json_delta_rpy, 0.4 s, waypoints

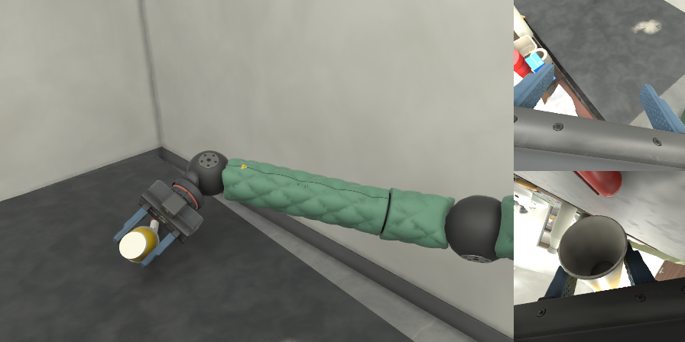R 979 -536 814, 54 79 -30, -75 28 -60, 52. L 912 32 1004, 6 -81 -58, -97 10 -23, 110. Camera 679 179 1326, 10 -89 -45, -100 -8 -5

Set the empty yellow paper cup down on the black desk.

{"right": {"position": {"x": -1.4, "y": 2.2, "z": 7.8}, "rotation": {"roll": -12.9, "pitch": -7.7, "yaw": 4.1}, "grip": 0.46}, "left": {"position": {"x": 0.0, "y": 0.2, "z": 0.0}, "rotation": {"roll": -0.1, "pitch": -0.1, "yaw": 0.0}}}
